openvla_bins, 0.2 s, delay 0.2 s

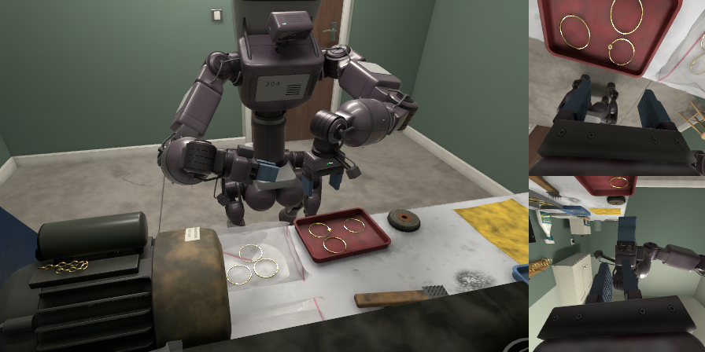R 16 -10 776, 93 18 31, -24 -33 91, 19. L 155 28 866, -1 85 52, -92 19 -33, 74. Camera 615, 1 -85 -52

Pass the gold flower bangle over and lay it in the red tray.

done
